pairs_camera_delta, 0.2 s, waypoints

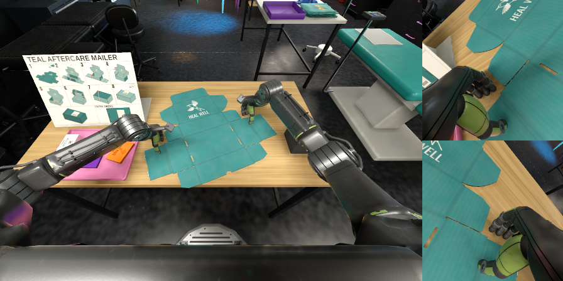R 175 -113 770, 4 69 73, -25 -70 67, 53, tips 15 13 125, 21 80 125, 4 81 125, -12 82 122, -28 84 109. L -219 19 676, 3 68 73, 10 73 -68, 53, tips 15 -12 124, 21 -80 125, 4 -81 125, -13 -82 121, -27 -84 109. Base. Head 0 54. Camera 1380, 0 -58 -81

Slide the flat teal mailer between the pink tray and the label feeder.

R: position x=+1 y=+4 z=+2 rotation rx=-0.1 ry=+0.3 rz=-0.1 grip=+1 thumb thumb_x=+0 thumb_y=+0 thumb_z=+0 index index_x=+0 index_y=+1 index_z=+0 middle middle_x=+0 middle_y=+0 middle_z=+0 ring ring_x=+0 ring_y=+0 ring_z=+0 little little_x=+0 little_y=+1 little_z=+0 | L: position x=+1 y=+4 z=+6 rotation rx=-0.3 ry=-1.3 rz=-1.1 grip=+1 thumb thumb_x=+0 thumb_y=+0 thumb_z=+0 index index_x=+0 index_y=-1 index_z=+0 middle middle_x=+0 middle_y=-2 middle_z=+0 ring ring_x=+0 ring_y=+0 ring_z=+0 little little_x=+0 little_y=+0 little_z=+0 | head pan=+0.1 tilt=+0.0
